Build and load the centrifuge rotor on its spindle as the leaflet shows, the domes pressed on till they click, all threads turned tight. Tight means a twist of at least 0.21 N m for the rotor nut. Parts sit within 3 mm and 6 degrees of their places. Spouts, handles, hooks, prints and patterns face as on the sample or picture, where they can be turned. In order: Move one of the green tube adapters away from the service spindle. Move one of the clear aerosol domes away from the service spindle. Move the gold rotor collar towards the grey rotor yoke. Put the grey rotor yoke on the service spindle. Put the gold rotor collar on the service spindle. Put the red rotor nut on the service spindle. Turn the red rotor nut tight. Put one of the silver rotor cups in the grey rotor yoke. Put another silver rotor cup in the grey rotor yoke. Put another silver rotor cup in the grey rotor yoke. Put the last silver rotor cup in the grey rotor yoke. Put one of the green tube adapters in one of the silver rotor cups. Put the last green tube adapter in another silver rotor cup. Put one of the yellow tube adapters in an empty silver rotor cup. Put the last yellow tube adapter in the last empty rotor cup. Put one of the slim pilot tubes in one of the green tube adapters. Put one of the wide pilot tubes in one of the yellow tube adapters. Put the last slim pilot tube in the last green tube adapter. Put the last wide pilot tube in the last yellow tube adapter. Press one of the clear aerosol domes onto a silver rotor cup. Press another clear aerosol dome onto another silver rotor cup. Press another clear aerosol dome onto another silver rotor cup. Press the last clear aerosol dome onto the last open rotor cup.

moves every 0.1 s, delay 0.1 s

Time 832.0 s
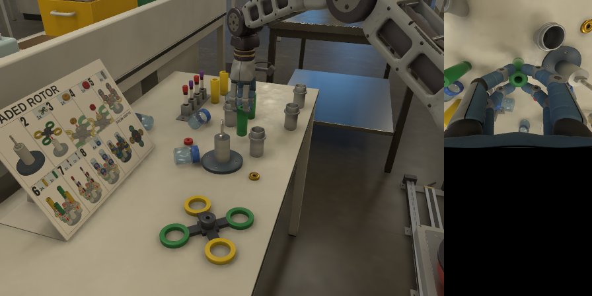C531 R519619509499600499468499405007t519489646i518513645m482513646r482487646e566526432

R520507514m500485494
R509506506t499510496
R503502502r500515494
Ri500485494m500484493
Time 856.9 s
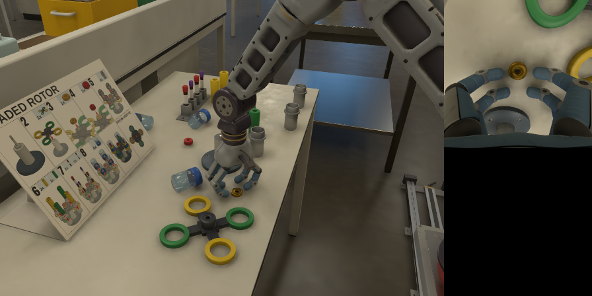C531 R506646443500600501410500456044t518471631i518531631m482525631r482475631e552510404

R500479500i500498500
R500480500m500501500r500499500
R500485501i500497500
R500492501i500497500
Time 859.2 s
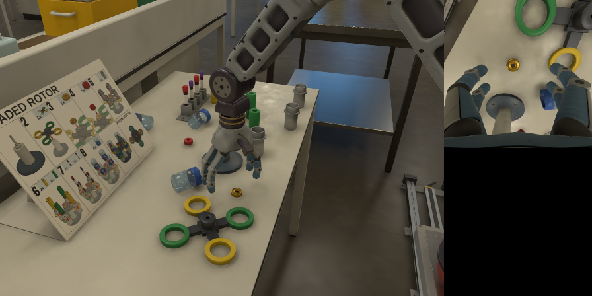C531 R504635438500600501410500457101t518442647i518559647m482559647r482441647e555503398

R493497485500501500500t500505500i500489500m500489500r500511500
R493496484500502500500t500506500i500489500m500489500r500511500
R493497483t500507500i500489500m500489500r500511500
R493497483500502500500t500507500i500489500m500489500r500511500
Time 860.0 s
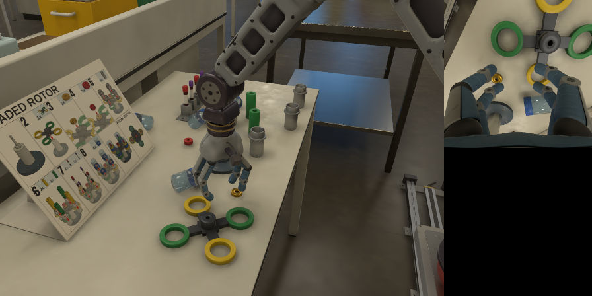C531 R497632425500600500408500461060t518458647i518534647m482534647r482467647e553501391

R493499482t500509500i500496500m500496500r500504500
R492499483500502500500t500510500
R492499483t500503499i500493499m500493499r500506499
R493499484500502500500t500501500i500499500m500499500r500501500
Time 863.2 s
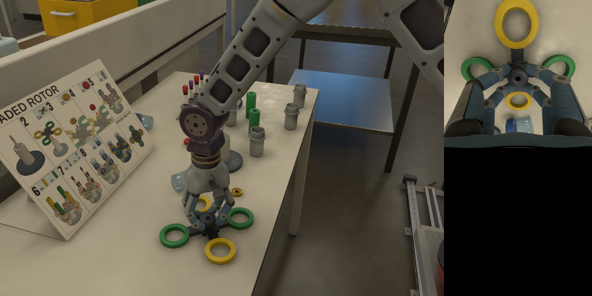C531 R490640408499600500406499466023t518481647i518520646m482511647r482489647e545504384

Rm500495500r500505500
Rm500494500r500506500
Rt500505499i500495499m500494498r500506498
Rt500513495i500482494m500483491r500517491
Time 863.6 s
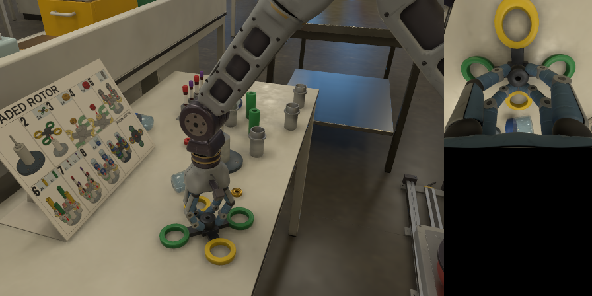C531 R490640408499600500406499466023t518481647i518520646m482507647r482493647e545504384

Rt500521491i500472487m500473483r500526483
Rt500517492i500477490m500480488r500519489
Rt499516494i500478491m500483490r500516491
hold
R500498500
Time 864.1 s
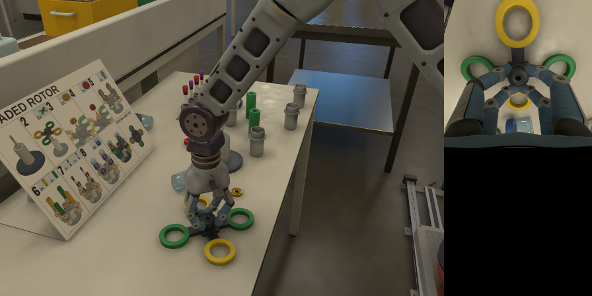C531 R490640408499600500406499466019t519483646i518518646m482503645r482497644e545504384

R500489500
R500478501
R501464504500502500500
R501454510500506500500t500518492i500475489m500480488r500519489
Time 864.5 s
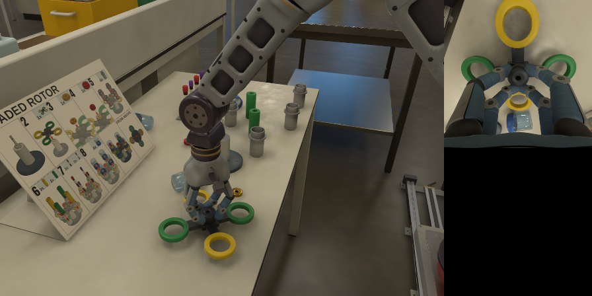C531 R490632408499600500406499467019t519483647i518518646m482503645r482497644e550500382

R502450518501510500500t500520490i500472487m500477485r500522486
R503454526500513500500t499522489i500469485m500474483r500524484
R504460534500515500500
R504465541500516499500
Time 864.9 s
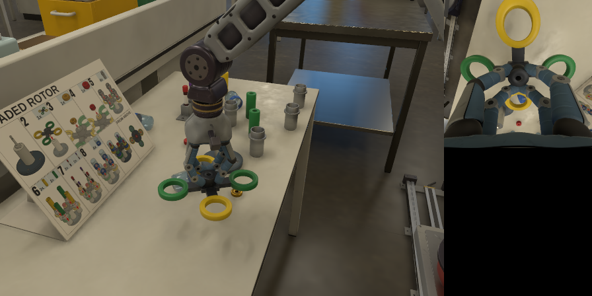C531 R491612419499600500401499485019t519484646i518518646m482503645r482498644e560494383

R505472546500516499500
R506478549500516500500
R506484551500515500500
R505487552501515500500
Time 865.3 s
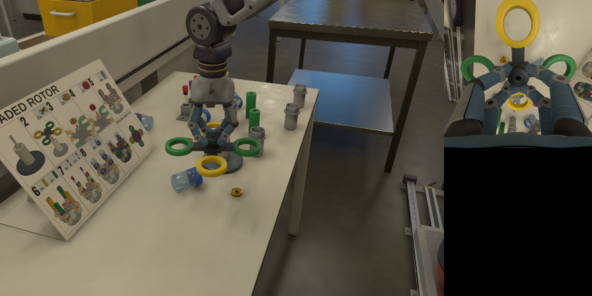C531 R494602440499600500400499509019t519484646i518518646m482504645r482498644e562495391

R505492553501516500500
R506495553500515500500
R506500552500513500500
R506502548501510500500
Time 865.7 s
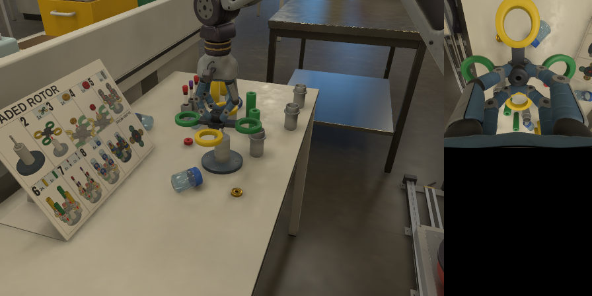C531 R497600463500600500405500530019t519484646i518518646m482504645r482498644e561502403

R504505538501505500500
R503506525500502500500
R501504512
hold
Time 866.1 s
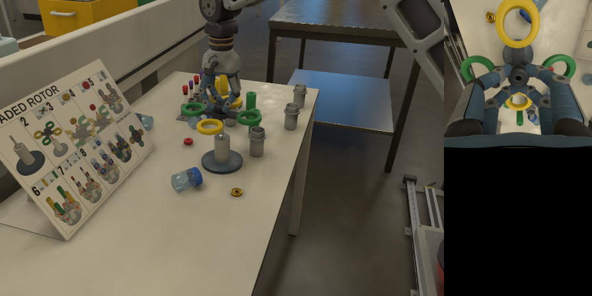C531 R499602475500600500406500535019t519484646i518518646m482504645r482498644e560508410

R500499500501500500500
hold
hold
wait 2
R501500500
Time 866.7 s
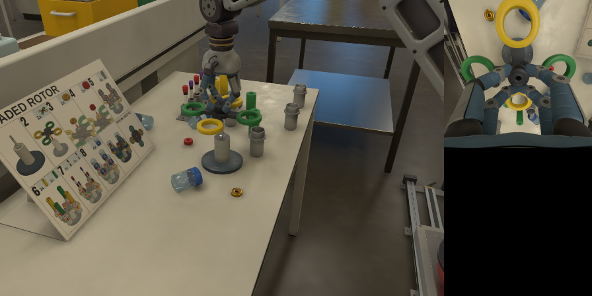C531 R499602475500600501406499535019t519484646i518518646m482504645r482498644e560508410

R502502501499499501500
R502504502
R502505501499499501500
R501505500
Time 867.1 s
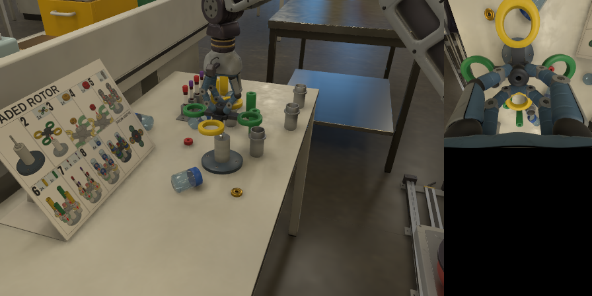C531 R499604476499600500406499534019t519484646i518518646m482504645r482498644e560508411

R501504500
R500505500
R500505500
R500505500
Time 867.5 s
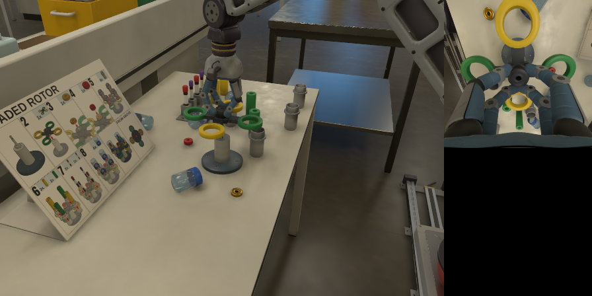C531 R499606476498600499406499534019t519484646i518518646m482504645r482498644e560508411

R500504500t499521490i501469484
R500504500
R500504500
R500505500
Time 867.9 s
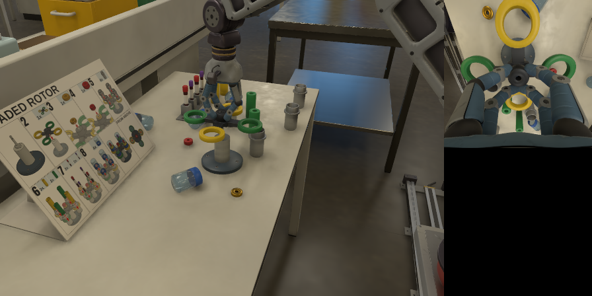C531 R499609476498600500406499534019t519484646i518518646m482504645r482498644e559509412

R500505500
R500505500
R500505500
R500505500
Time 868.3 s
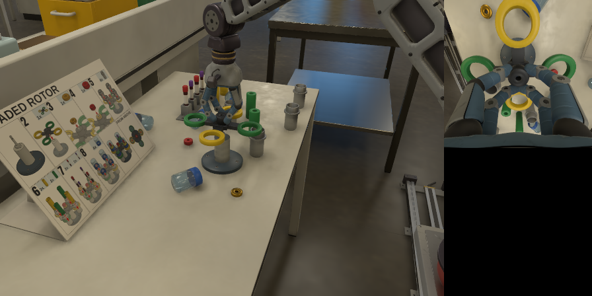C531 R499611476498600499406499534019t519484646i518518646m482504645r482498644e559510412

R500505500i501469484
R500505500i501469484
R500505499i501469484
R500504499i501469484
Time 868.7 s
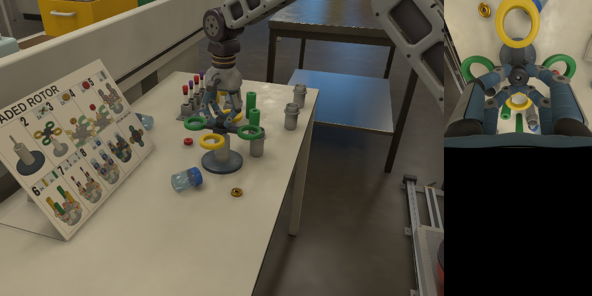C531 R499614476498600499406499534019t519484646i518518646m482504645r482498644e558511413

R500504500i501469484
R500505500i501469484
R500505500i501469484
R500504500i501469484
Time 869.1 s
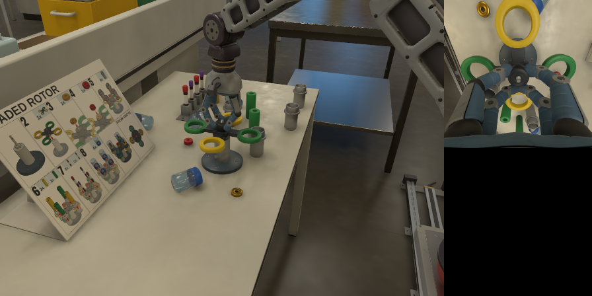C531 R499616476498600500406499534019t519484646i518518646m482504645r482498644e558512413

R500504500i501469484
R500505500i501469484
R500505500i501469484
R500505500i501469484
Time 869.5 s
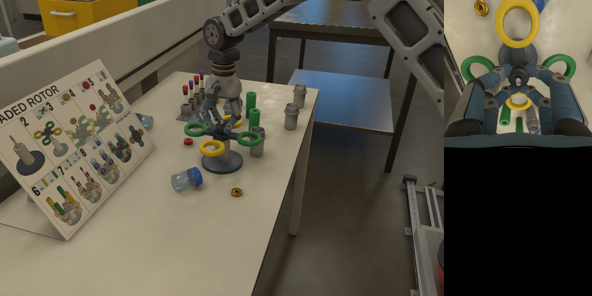C531 R499619476498600500406499534019t519484646i518518646m482504645r482498644e557512414

R500505500i502469484
Ri502469484
R500499500i502469485
Ri502469485
Ri502469484
Ri502469484
Ri502469485
Ri502469485
R500501500t500512495i501482493m500485491r500514492
Rt500501500i500498500m500498500r500502500
Rt500499500i500501500m500501500r500499500
hold
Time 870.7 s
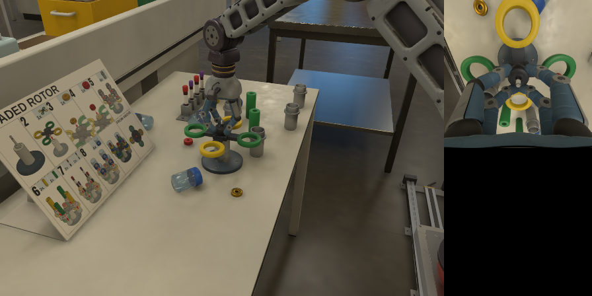C531 R499619476498600500406499534023t519482647i518521646m482504645r482497644e557513414

Rt500500499m500502500r500499500
Rt500500499i500500499r500498500
Rt500496499i500503499m500506500r500494500
Rt499491500i500509500m500516501r500482502
Rt499488501i500513501m500527501r500471502
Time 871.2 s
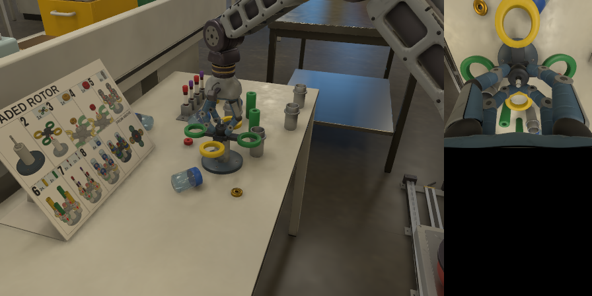C531 R499619476498600499406499534031t519477646i518524646m482511645r482490644e557513414

Rt500493501i500509501m500521501r500479502
R500492500t500498500i500503500m500510500r500490501
R500484500t500501500i500499500m500501500
R500481500t500502500i500498500r500501500
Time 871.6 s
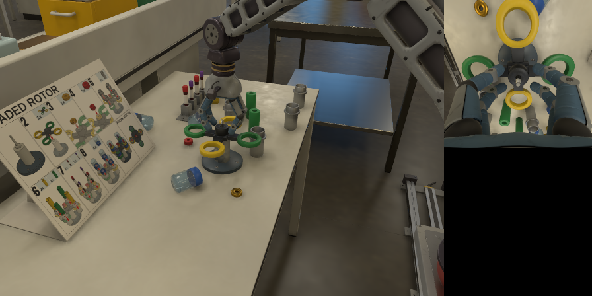C531 R499617476498600500406499534046t518470647i518532646m482530646r482471646e557513414

R500483500i500497500r500501500
R500489500i500497500m500499500r500501500
hold
hold
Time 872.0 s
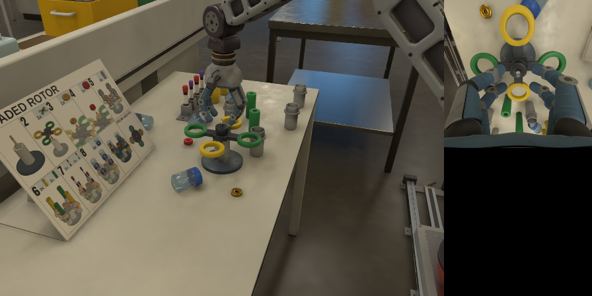C531 R499611476498600500406499534040t518472647i518529646m482528646r482472646e559510412

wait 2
Rt500494502i500505502m500505502r500495502
Rt500480504i500519504m500519504r500481504
Rt500469502i500534502m500534502r500466502
Rt500466498i500538498m500538498r500462498
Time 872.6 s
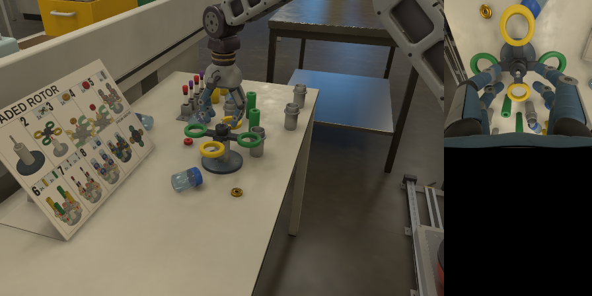C531 R499611476498600499406499534079t518452650i518547651m482547650r482453650e559510412

Rt500475496i500527496m500527496r500473496
Rt500485497
Rt500494499
hold
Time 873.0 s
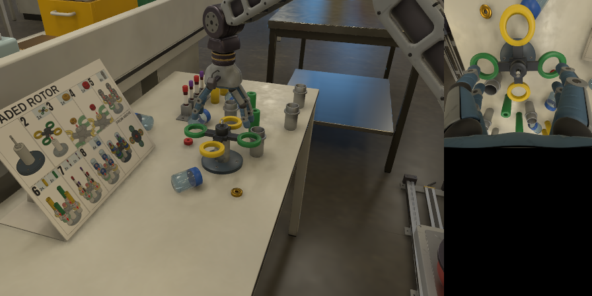C531 R499611476498600499406499534126t518426647i518573647m482573647r482427647e559510412

Rt500502500i500500499m500499500r500501500
R501495500t500511500i500496500m500496500r500504500
R501489500t500512500i500493500m500492500r500507500
R502482496500502500500t500510500i500491500m500491500r500509500
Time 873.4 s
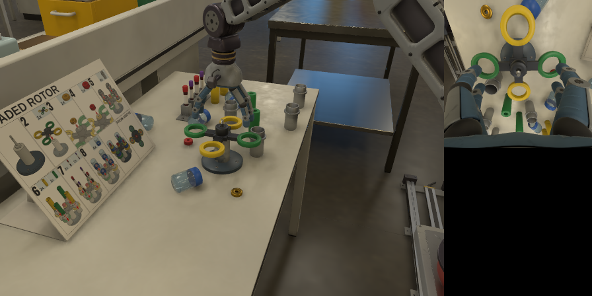C531 R500609476498600500406499534117t518436647i518569647m482569647r482431647e559509412

R503478490500505500500t500507500i500490500m500490500r500510500
R506478482500510500500t500505500i500490500m500490500r500510500
R509483476500515500500t500504500i500489500m500489500r500511500
R511489471500518499500t500504500i500489500m500489500r500511500
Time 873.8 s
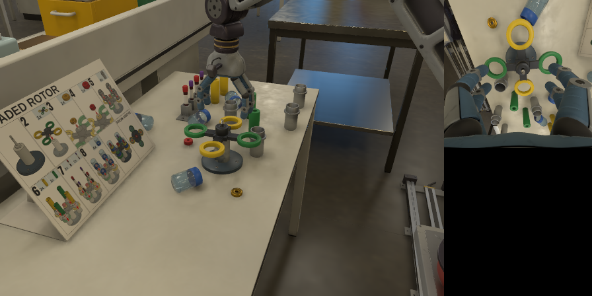C531 R501601470498600500410499544099t518443647i518558647m482557647r482442647e562504407

R512497469500519499500t500505500i500489500m500489500r500511500
R512505468500520500500t500506500i500489497m500489496r500511497
R512509468499521500500t500507499i500489492m500489491r500511492
R511513470499521500500t500508499i500489488m500489488r500511488
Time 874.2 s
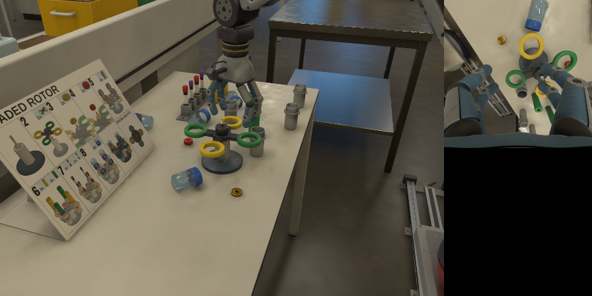C531 R507602455499600500430499572074t518451647i518541643m482540643r482459644e568495397

R510517472500520499500t500508495i500490487m500490488r500510487
R509521474500520499500t500509491i500491491m500496493r500509491
R508525477500520500500t500509489i500496496m500497496r500503496
R507528481500521500500t500509489i500497499m500497499r500503499
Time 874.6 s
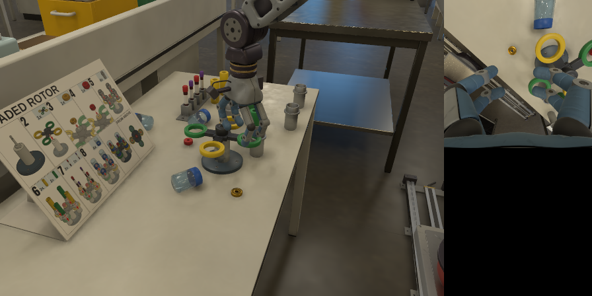C531 R511611443499600501455499589051t518463638i518530631m482531631r482470631e569492392

R506530485499521500500t500509493
R503533490499520500500t500503501i500494498m500496498r500506498
R501534496500520500500t500495505i500499500m500499500r500501500
R500536499500519500500t500497499
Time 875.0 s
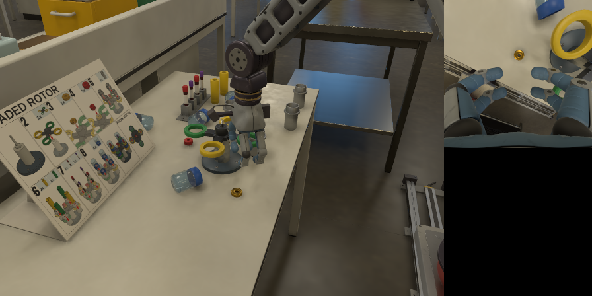C531 R512625439500600500485500599042t518468635i518526630m482528630r482474630e564496395

R501536500500517500500t500504496
R500534500500513500500t500503496i500499499m500497499r500501499
R500529500500508500500t500507497i500490496m500489496r500510496
R500521500500504500500t500499499i500501500m500501500r500499500
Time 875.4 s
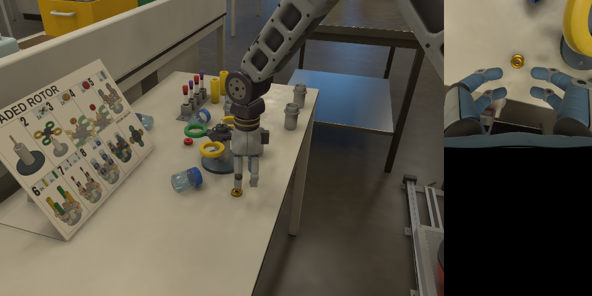C531 R512638439500600500504500600040t518470631i518526630m482527630r482474630e559501399

R500513500t500501500m500503501
R500507500
hold
hold
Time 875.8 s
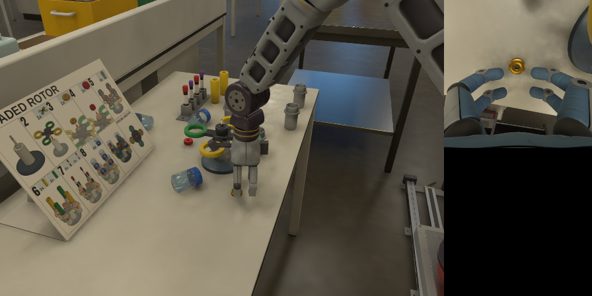C531 R513643439500600500506500600040t518472631i518528630m482527630r482472630e556505402

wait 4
R500501500
R500503500
R500505500
R499506499
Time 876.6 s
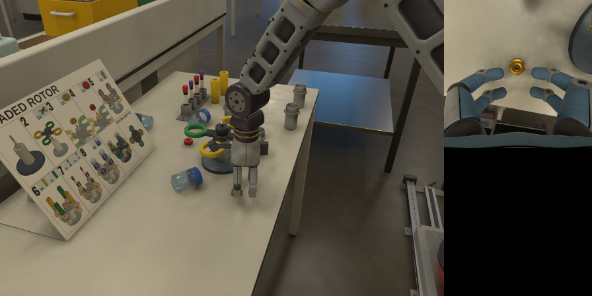C531 R512644439500600500506500600040t518472631i518528630m482527630r482472630e556505402

R499506499
R500506500
R500505500500501500500
R500505500
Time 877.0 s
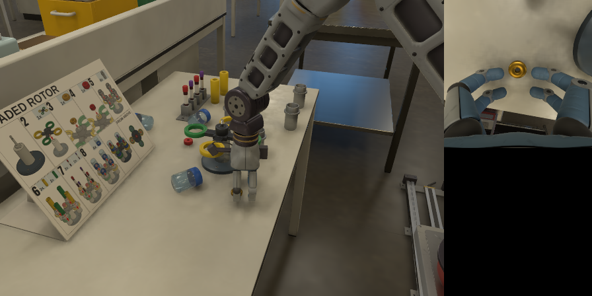C531 R512647438500600500507500600040t518472631i518528630m482527630r482472630e554507403

R499505500
R499506500
R500506500
R500504500
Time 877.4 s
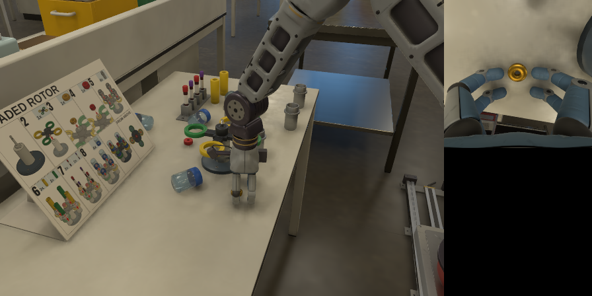C531 R512649438500600500507500600040t518472631i518528630m482527630r482472630e553508404

R500500500
Ri500500501m500501501
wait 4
Rt500502500i500498500m500499500r500502500
Rt500505500i500495500m500495500r500505500
Rt500505500
Ri500495500m500495500r500505500
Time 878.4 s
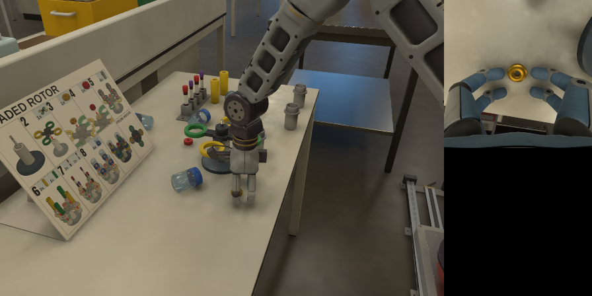C531 R512649438500600500507500600033t518475631i518525630m482525630r482475630e553508404

Rt500502500i500495500m500495500r500505500
Rt500502500i500495500m500495500r500505500
Rt500503500i500495500m500495500r500505500
Rt500498500i500501500m500495500r500505500
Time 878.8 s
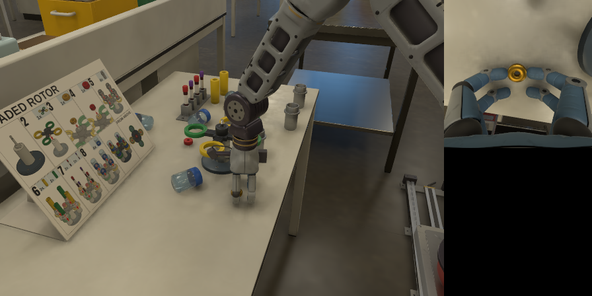C531 R512649438500600500507500600026t518478631i518520630m482520630r482480630e553508404

Ri500501500m500495500r500505500
Rm500495500r500505500
Rm500495500r500505500
Rm500495500r500505500
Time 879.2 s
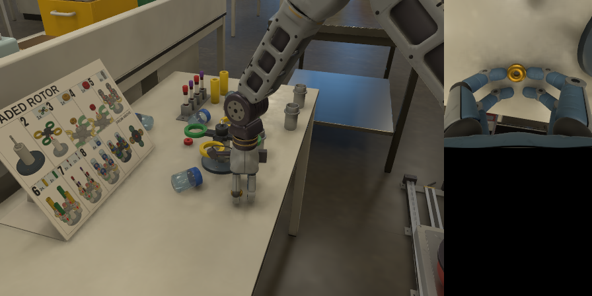C531 R512649438500600500507500600028t518476631i518520630m482513630r482487630e553508404

Rm500495500r500505500
Rm500495500r500505500
Rm500495500r500505500
Rt500504500i500499500m500499500r500501500
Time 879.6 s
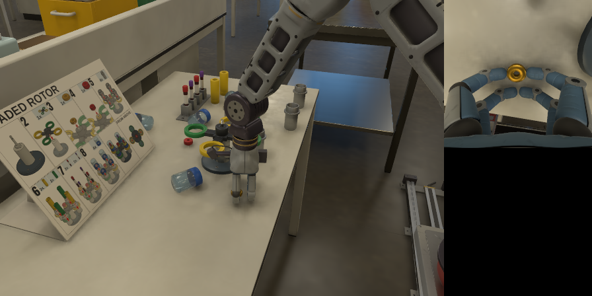C531 R512649438500600500507500600028t518476631i518520630m482508631r482492631e553508404

Rt500507499i500495499m500497498r500503498
Rt500508498i500493498m500495497r500505497
Ri500493497
hold
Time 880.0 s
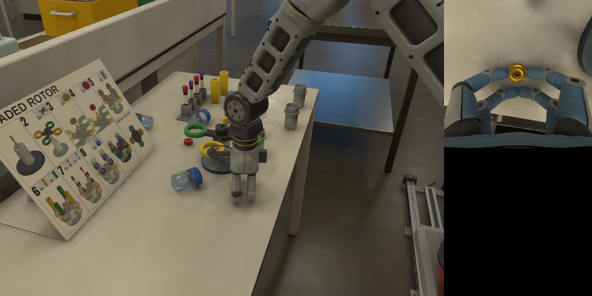C531 R512649438500600500507500600024t518480631i518520631m482506630r482494630e553508404

hold
R500492500
R500481500
R500468503
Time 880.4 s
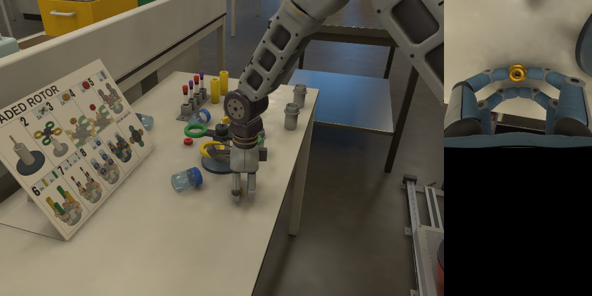C531 R512645438500600500507500600023t518480631i518520630m482506630r482494630e555506402

R499460507
R497456513
R495457519
R493460527
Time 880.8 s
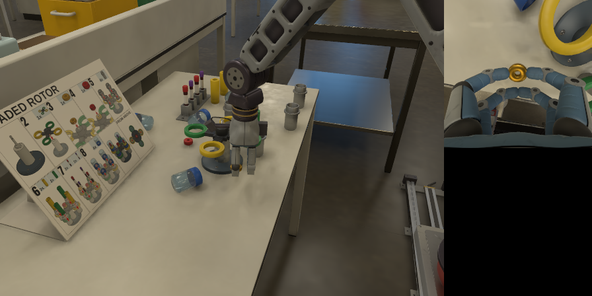C531 R511627444500600500507500600023t518480631i518520630m482506630r482494630e562499398

R491464533
R490470537
R490476540501500500500
R489483542
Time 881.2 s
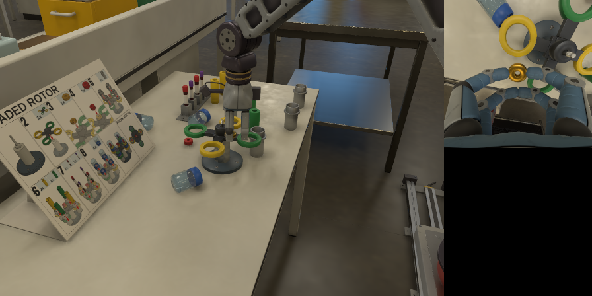C531 R507613460500600500507500600023t518480631i518520630m482506630r482494630e564500403

R489488541
R492496532
R495501521
R497502510
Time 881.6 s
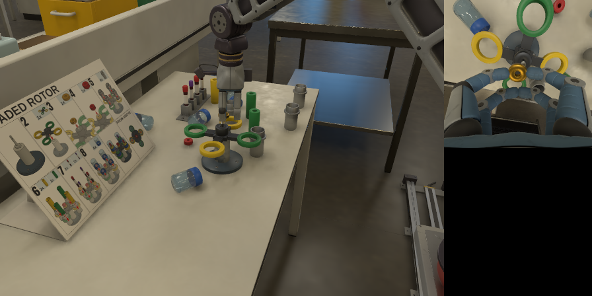C531 R504610473500600500507500600023t518480631i518520630m482506630r482494630e562506409

hold
hold
hold
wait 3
R500501500500500501500
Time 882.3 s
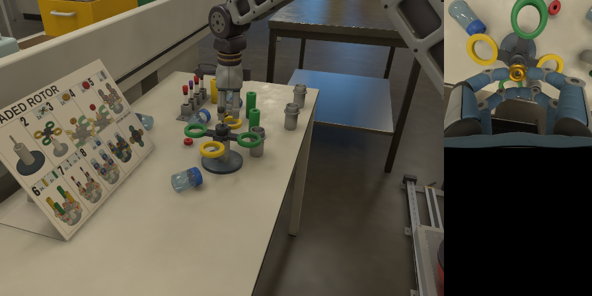C531 R504611474500600500507500600023t518480631i518520630m482506630r482494630e561507411

R499503500
R499505500501500502500
R499506500
R500505500
